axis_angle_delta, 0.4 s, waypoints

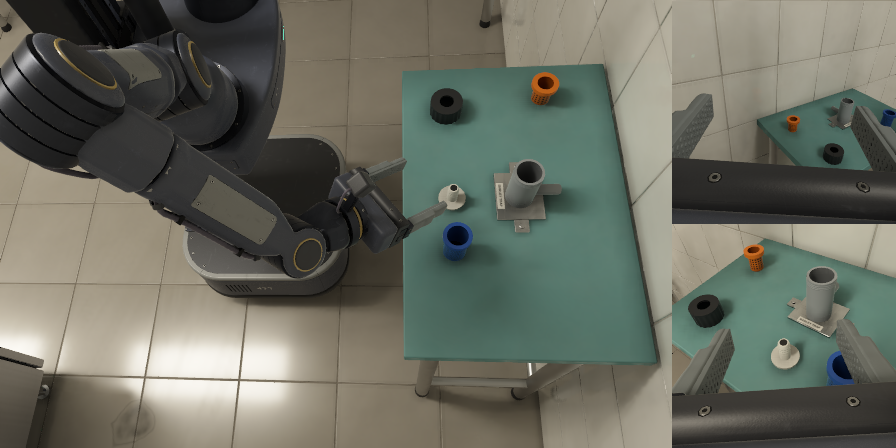R 425 -333 988, 72 56 -41, 61 -79 0, 81. L 315 237 1181, 81 -58 -7, -58 -81 -4, 110. Base. Camera 399 -706 1721, -11 39 -91, 99 3 -11

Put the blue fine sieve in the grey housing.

right position: 2.8 -4.6 -5.3; rotation: -0.20 0.42 -0.88 25.7; gripper: 7.5
left position: 0.0 0.0 0.0
base: 0.0 0.0 0.0
